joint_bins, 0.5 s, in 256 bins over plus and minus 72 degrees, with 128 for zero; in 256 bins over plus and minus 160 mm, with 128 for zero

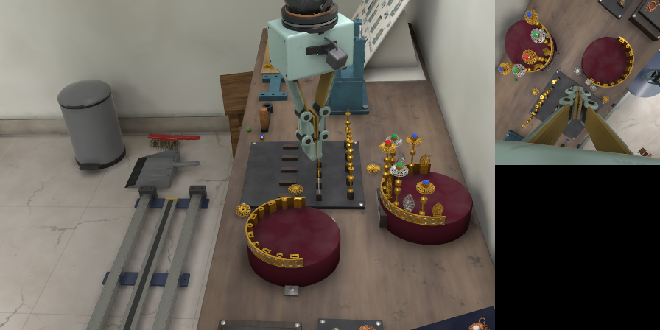R joints -33 44 110 1 25 96, 638 403 154, 0 1 -100, -89 -46 -1, 0. Torso joints 229. Camera 657 -477 730, -13 81 -57, 99 11 -8

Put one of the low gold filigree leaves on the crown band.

126 130 125 128 130 137 26 128
